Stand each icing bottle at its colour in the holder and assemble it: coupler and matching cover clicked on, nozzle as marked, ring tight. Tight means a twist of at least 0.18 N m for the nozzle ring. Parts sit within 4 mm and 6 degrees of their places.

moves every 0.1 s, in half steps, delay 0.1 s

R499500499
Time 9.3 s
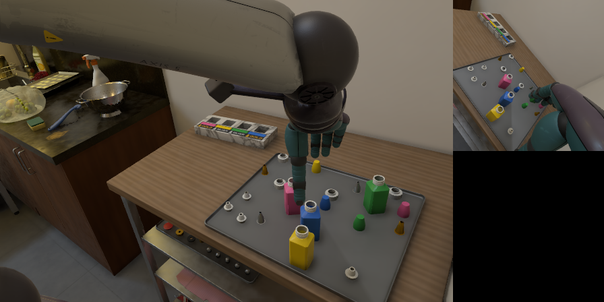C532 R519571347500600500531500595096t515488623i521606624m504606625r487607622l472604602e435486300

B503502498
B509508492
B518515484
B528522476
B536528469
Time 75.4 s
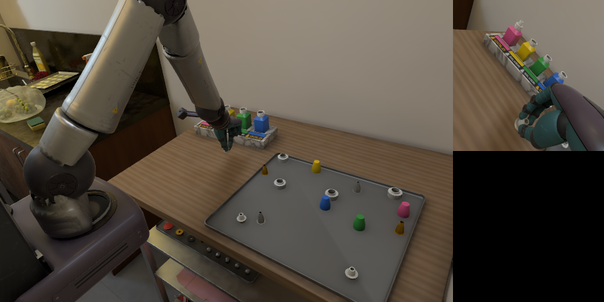C532 R484630479503600507528492596005t515535624i524555626m506554626r490542556l478541551e465509399

R499462644500518500500
R499460644501522499500
R499460644501526499500
R501458646503526497500
R501458646503524497500
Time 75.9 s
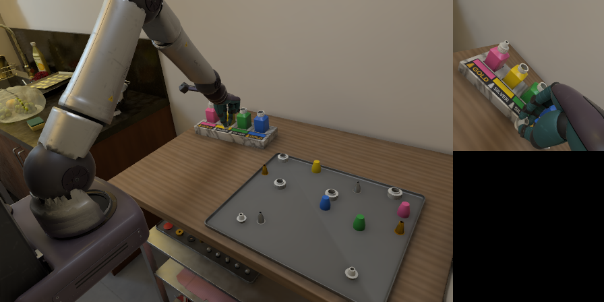C532 R484623508503600506541493591005t515535624i524555626m506554626r490542556l478541551e446513422

R501458643503518497500
R499462627501512499500
R500468606
R500480569
hold
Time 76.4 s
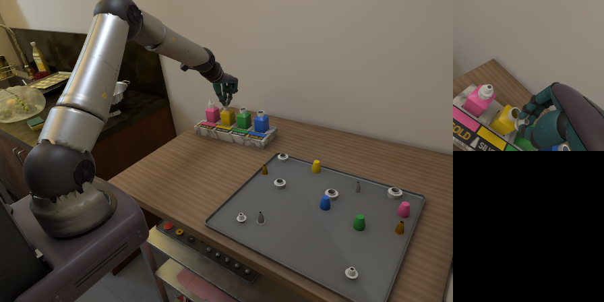C532 R485616534504600506550493586005t515535624i524555626m506554626r490542556l478541551e435525437

hold
hold
R500498497501500499500
R500498497
Rt500511496i498493497r500501500
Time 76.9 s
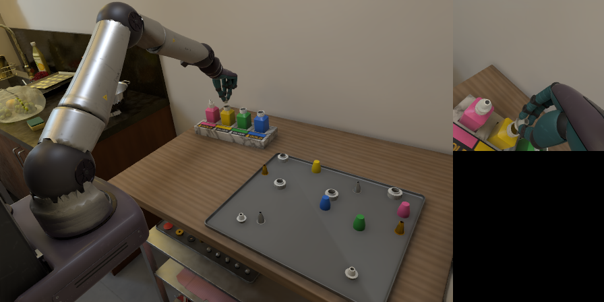C532 R484616537505600507550492586005t515535624i524555626m506554626r490542556l478541551e434526438

R501498496
R503504494501500496500
R504510493501500490500
R503516494501500490500
R500518494500500492500
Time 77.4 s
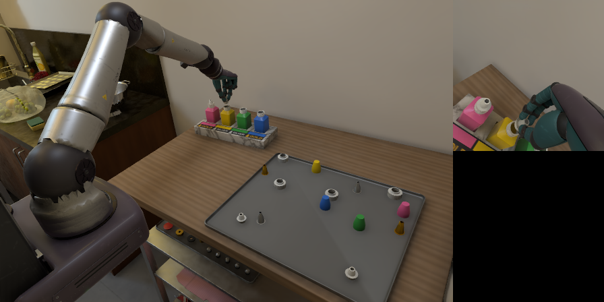C532 R485617537508599507550490586005t515535624i523555625m506554626r490543556l478541551e433527439

R501520496
R501518496
R500514497
R500510497
R500506497
